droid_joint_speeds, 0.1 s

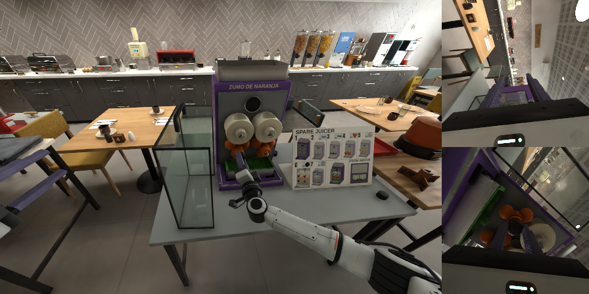R joints 45 20 -75 78 129 48 -16, 689 -46 182, 99 17 0, -9 51 85, 38. L joints -8 13 60 124 84 -63 46, 431 484 343, 99 -11 2, -1 2 100, 61. Torso joints 398. Base. Head 4 36. Camera 156 6 623, 81 5 -59, 7 -100 0

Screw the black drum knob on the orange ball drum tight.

[-0.35, -0.10, 0.57, 0.01, -0.20, -0.34, 1.79, 0.77, 0.00, -0.01, 0.00, -0.01, 0.00, 0.00, -0.01, 0.52, 0.003, 0.000, 0.000, 0.00, 0.00, 0.00]
